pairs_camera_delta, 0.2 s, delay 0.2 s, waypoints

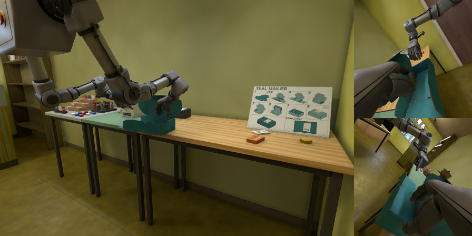R -82 -17 1091, -5 89 45, -79 -31 53, 51, tips 15 14 124, 23 80 125, 5 80 125, -14 80 122, -35 81 109. L -346 -48 1214, 38 92 14, -91 34 24, 0, tips 32 -78 95, 26 -107 124, 5 -40 64, -11 -37 58, -27 -36 55. Base. Camera 1110, -2 -98 -21

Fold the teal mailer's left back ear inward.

R: position x=-31 y=+3 z=+40 rotation rx=-1.9 ry=-0.8 rz=+6.6 grip=+6 thumb thumb_x=+0 thumb_y=-4 thumb_z=+0 index index_x=+0 index_y=+4 index_z=+0 middle middle_x=+0 middle_y=+4 middle_z=+0 ring ring_x=+0 ring_y=+4 ring_z=+0 little little_x=-1 little_y=+4 little_z=+0 | L: position x=+5 y=+7 z=+4 rotation rx=+0.0 ry=-9.2 rz=-6.8 thumb thumb_x=+1 thumb_y=+0 thumb_z=+0 index index_x=+0 index_y=-4 index_z=-2 middle middle_x=+0 middle_y=+1 middle_z=+0 ring ring_x=+0 ring_y=+0 ring_z=+0 little little_x=+0 little_y=+0 little_z=+0 | base forward=+0 left=+0 turn_left=+0.0
